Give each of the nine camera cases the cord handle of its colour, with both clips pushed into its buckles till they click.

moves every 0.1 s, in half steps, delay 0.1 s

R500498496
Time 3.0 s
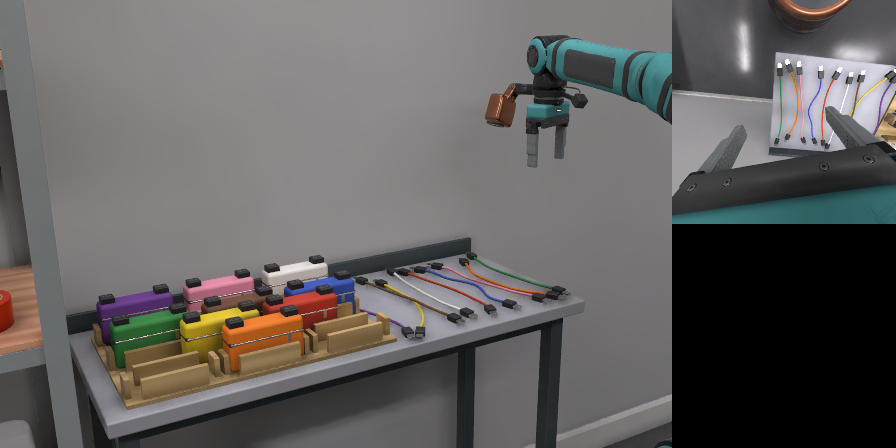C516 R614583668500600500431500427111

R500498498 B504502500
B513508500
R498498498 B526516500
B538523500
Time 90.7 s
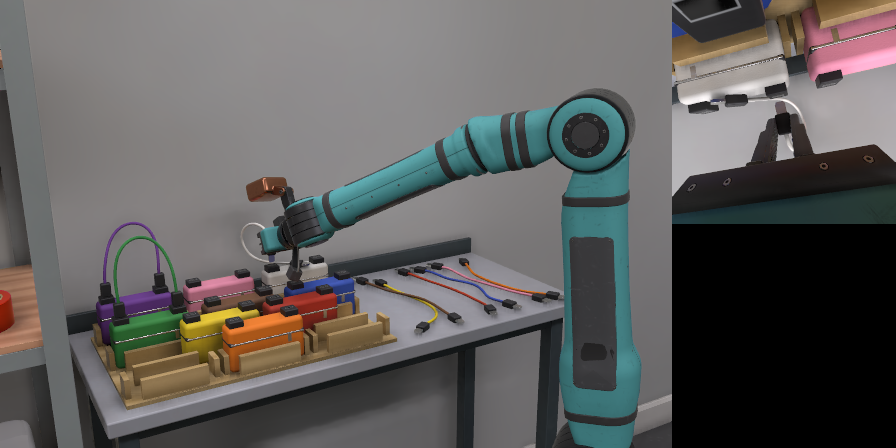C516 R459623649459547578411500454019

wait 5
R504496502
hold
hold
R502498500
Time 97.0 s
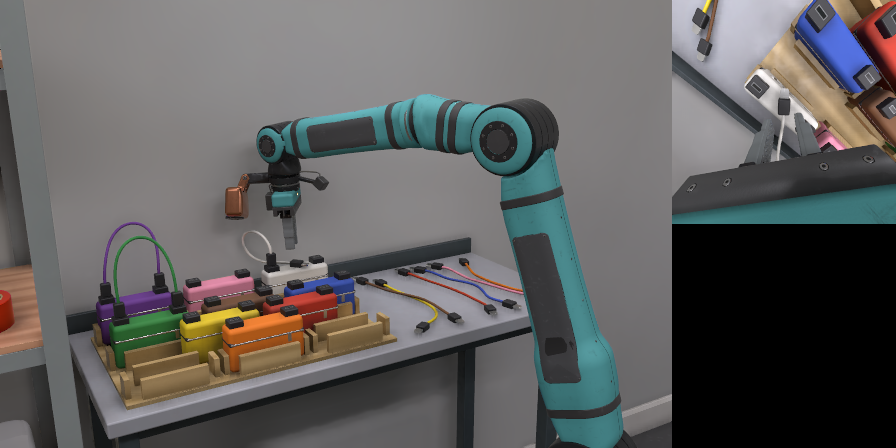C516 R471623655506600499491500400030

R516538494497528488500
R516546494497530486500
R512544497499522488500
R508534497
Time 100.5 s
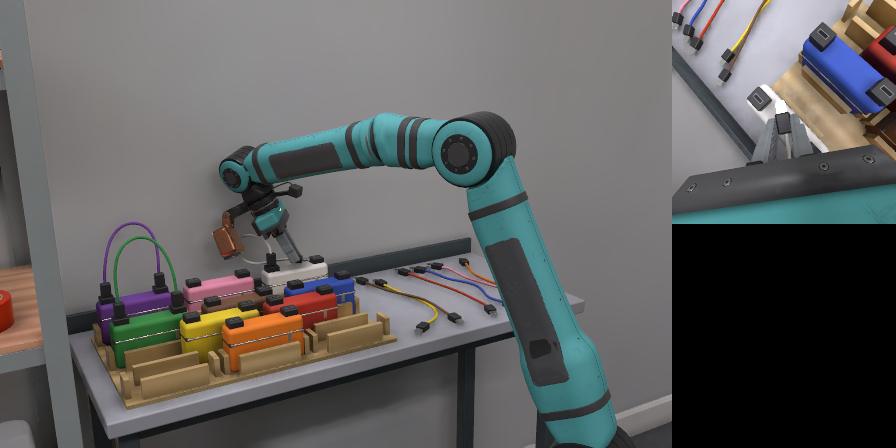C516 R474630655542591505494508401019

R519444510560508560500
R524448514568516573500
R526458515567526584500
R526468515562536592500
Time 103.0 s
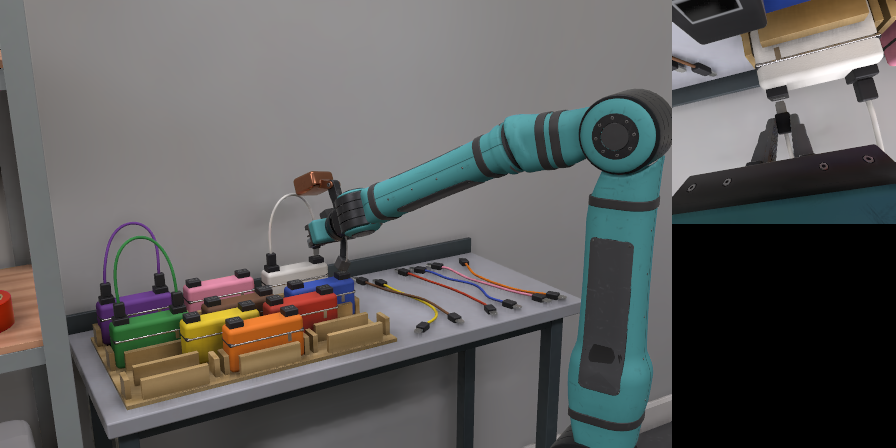C516 R484624662460549577411500454019

R502520498
R502524498
R500528500
R502528500
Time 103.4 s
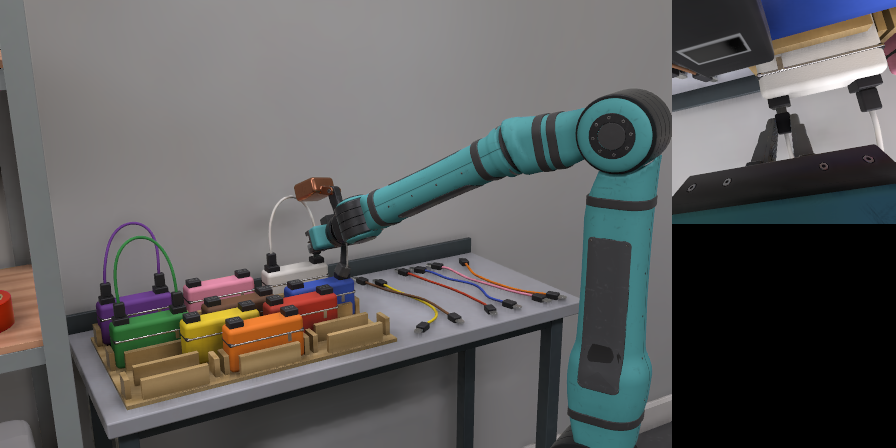C516 R484628662460549578411500454019

R502526498
hold
R502510498
R502502498
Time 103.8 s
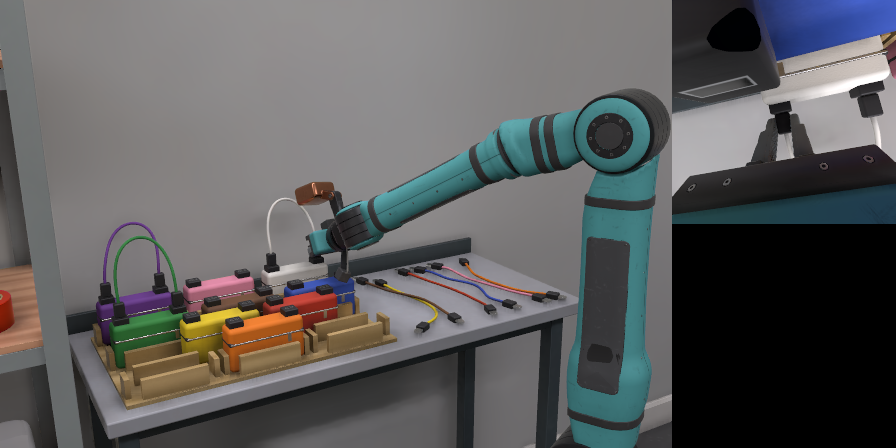C516 R484629662459547578411500454019

R502500498
hold
hold
R502500498
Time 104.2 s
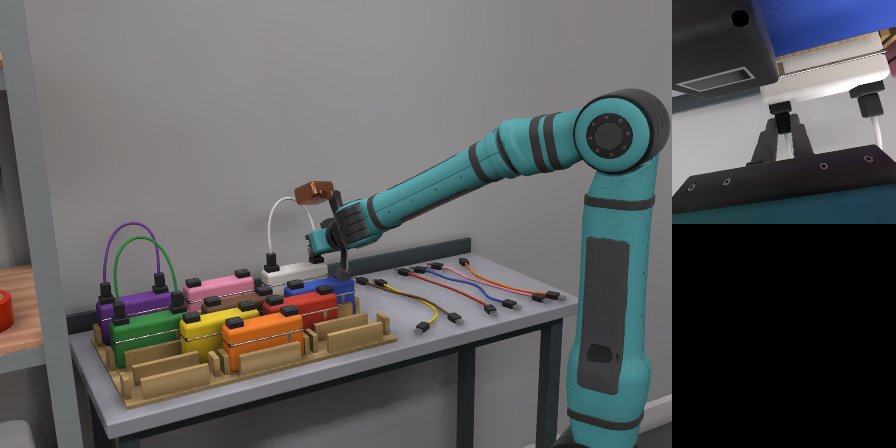C516 R484629662460548578411500454019

hold
hold
hold
R502498498500500500500
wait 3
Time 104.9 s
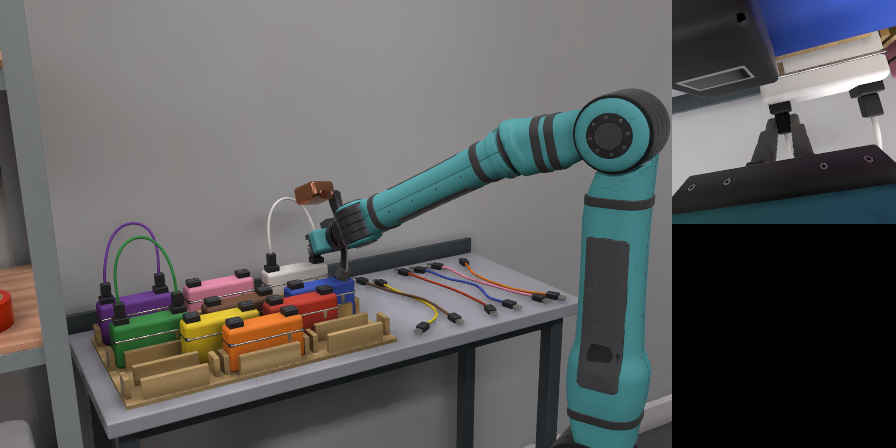C516 R484629662460548578411500454019

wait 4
R502498500500500500511
hold
hold
hold
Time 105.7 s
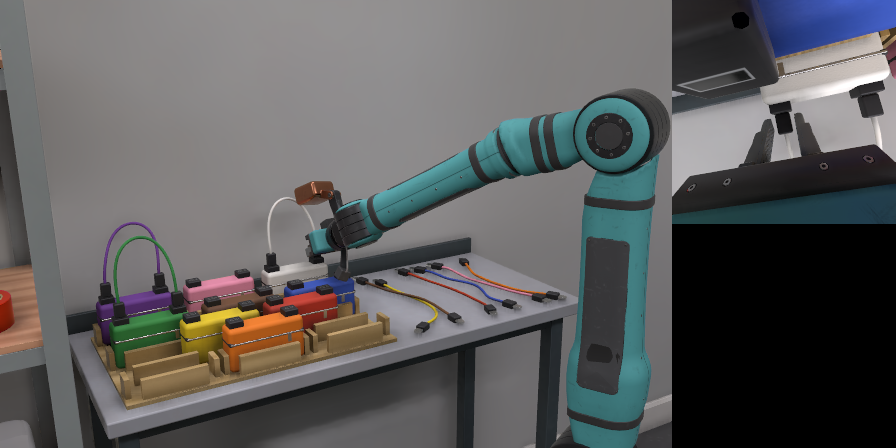C516 R484629662460548578411500454030

R502496498
R505494491
R509486485498500500500
R516474476494502505500
R525460473489508509500
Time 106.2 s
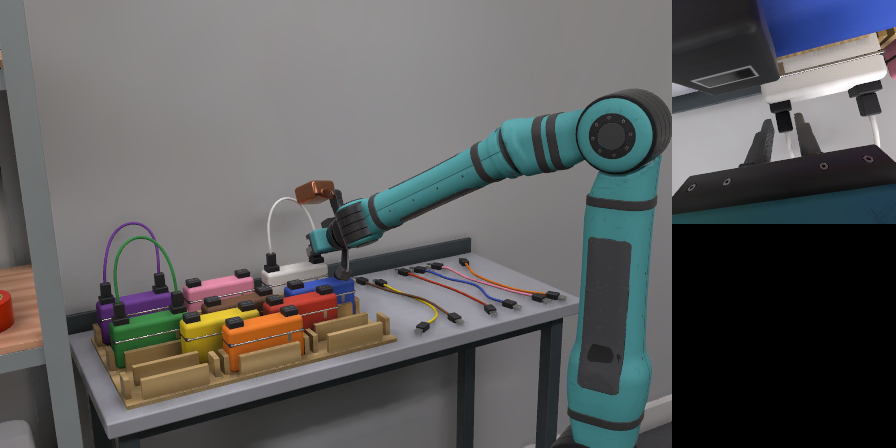C516 R485627660460549577411499454030

R542452478480516518500
R557448488471524529500
R575452506458536542500
R587458525447546552500
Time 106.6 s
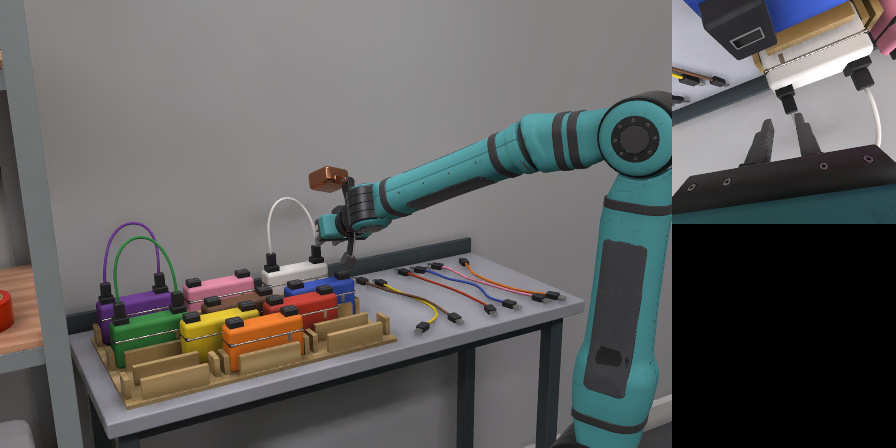C516 R492620658461554575408482465030

R597472544440552558500
R602486556434556563500
R607498567432562565500
R612506573430568565500
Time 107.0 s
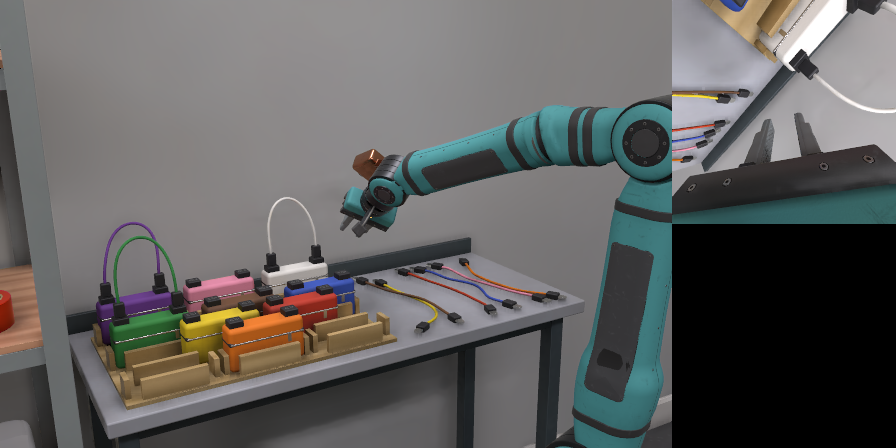C516 R508617666462566565415447504030

R614512577428574566500
R617518579428578562500
R619524578427584558500
R619530580429588553500
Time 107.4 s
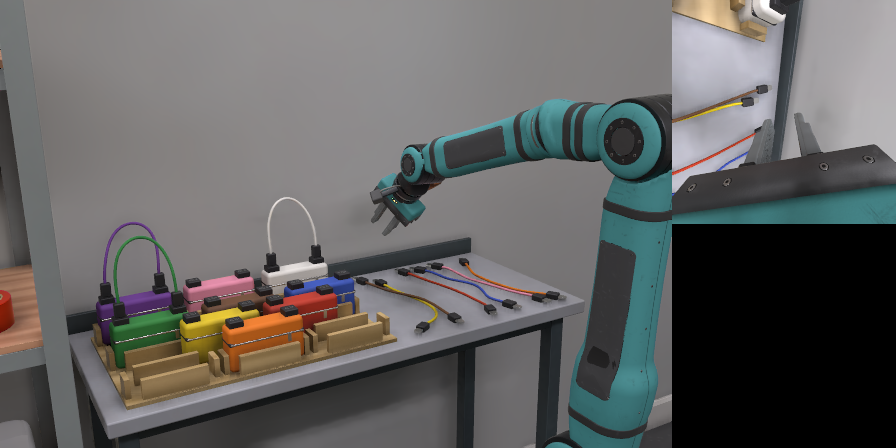C516 R526620679462576553449435557030

R619536578429590550500
R619540578428592546500
R616548575430588541500
R610554571435582537500
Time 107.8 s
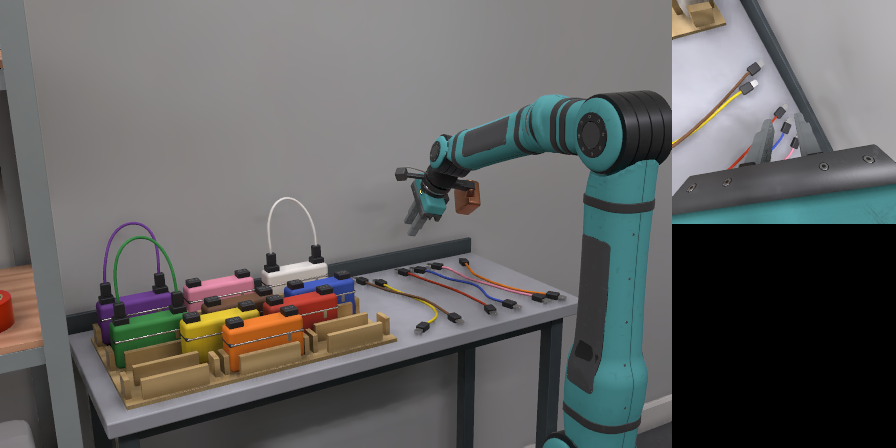C516 R544626691463584539501458591030

R601562566443574532500
R593568561451564527500
R580570550460552520500
R564568540469540513500
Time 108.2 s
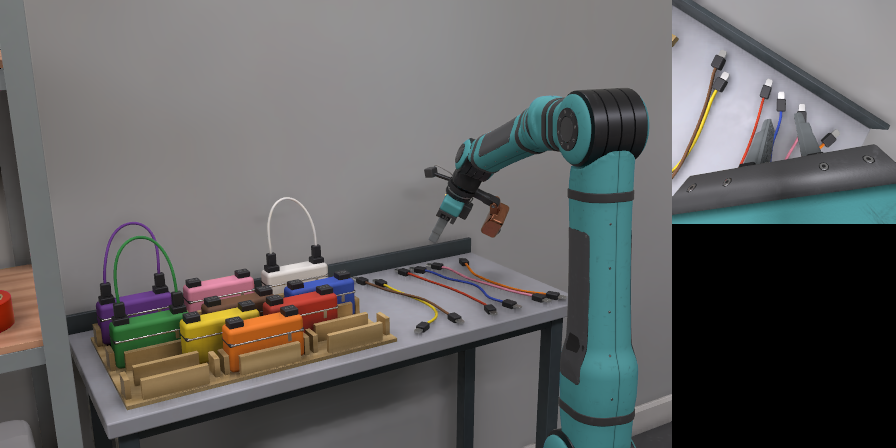C516 R559637701461588528539488591030

R547556529477530506500
R534544521484522504500
R521526512
R513514505
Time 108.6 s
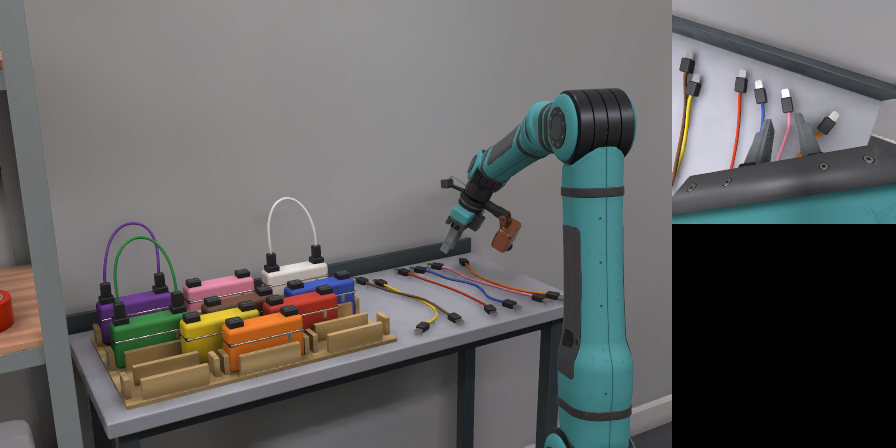C516 R565645706462589524552500585030

R504502502498502500500
hold
R500498498
hold
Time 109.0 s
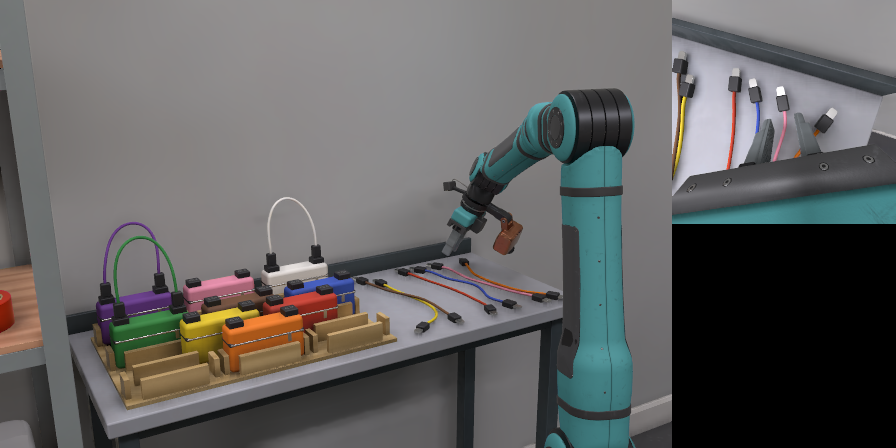C516 R566646706462589523553500585030

hold
hold
hold
R498496496
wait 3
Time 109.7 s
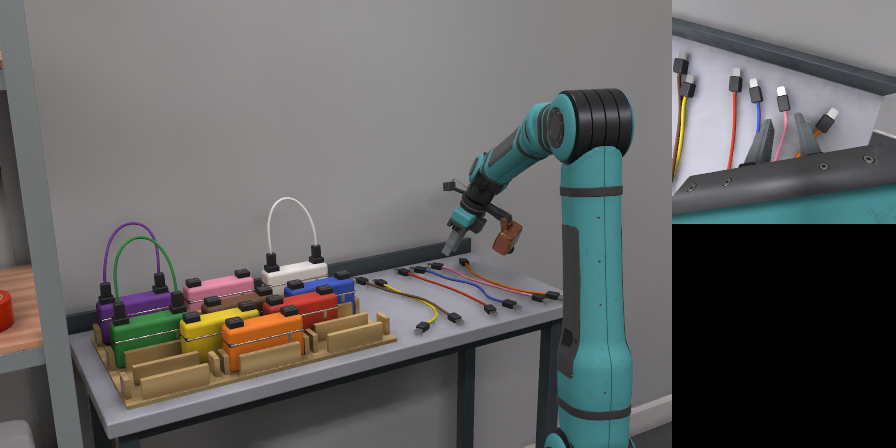C516 R566646706462589523553500585030

hold
R488510505
R477524512502502500500
R466544522502504500500
R464554524
R472550517
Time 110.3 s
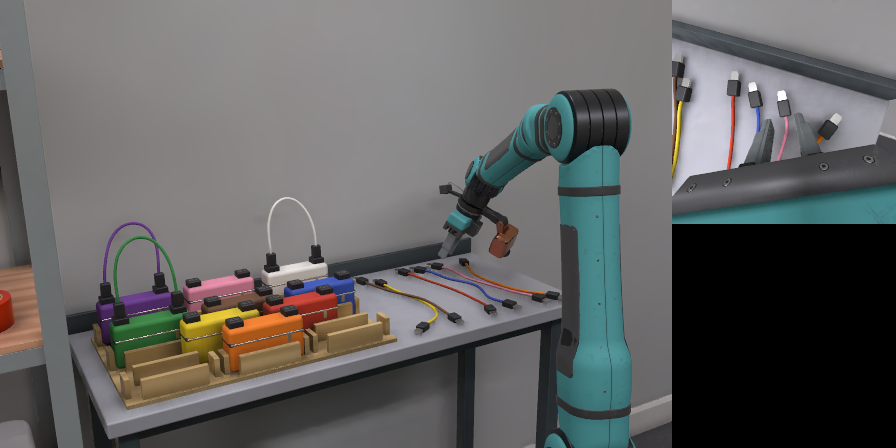C516 R562650708462589524554500584030

R483540510
hold
R498510498
hold
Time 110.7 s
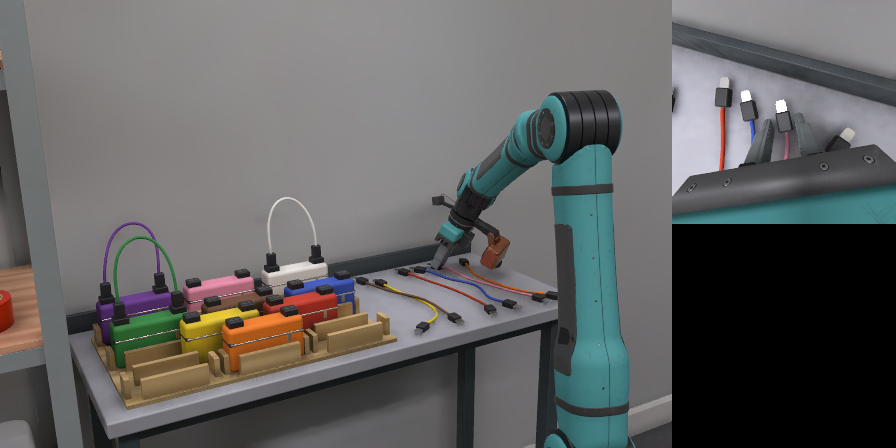C516 R559656710462589525554500584030

hold
R500498498
hold
R500498498500502500470
hold
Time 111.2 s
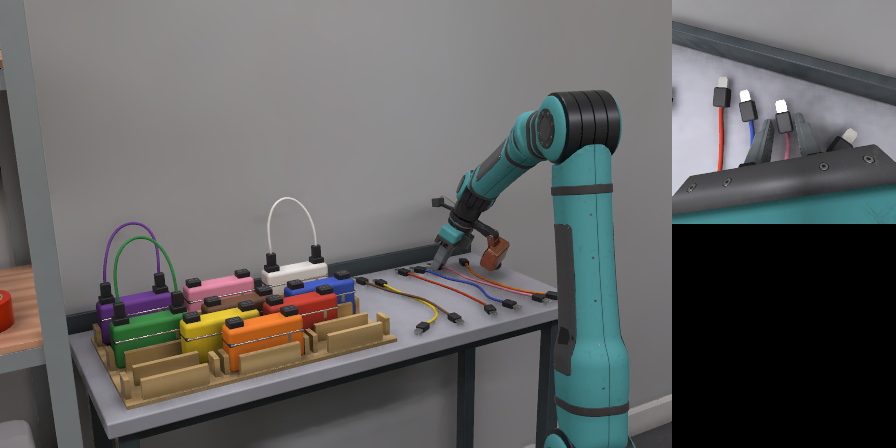C516 R559657710462589525554500584027

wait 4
R500496498
R500488498
R502478496502496500500
R507460491504486496500
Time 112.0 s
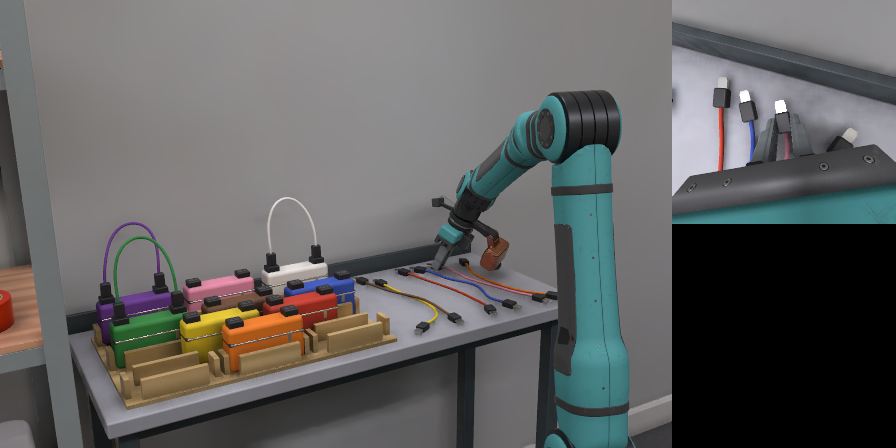C516 R559656710463589525555500584019

R514444482507472491500
R523422471512454483500
R532402459517434474500
R543386445523414466500
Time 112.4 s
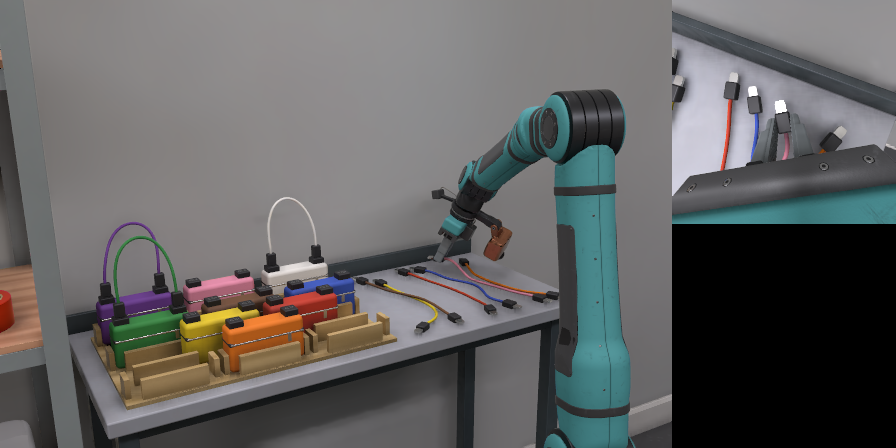C516 R561648708464590523541493591019

R553378432526398461500
R562378421526388459500
R571380410524388459500
R578382402520390462500
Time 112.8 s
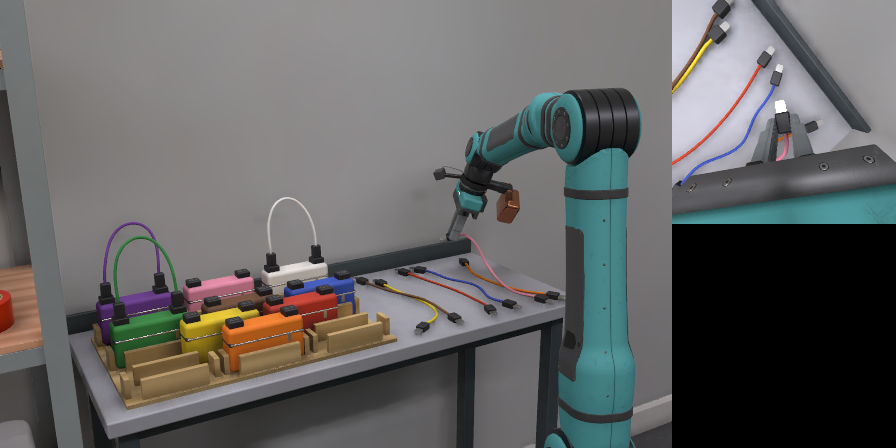C516 R570630698471594518485477596019

R586386395516394464500
R591392386515398468500
R596398382511402471500
R600404375509404473500
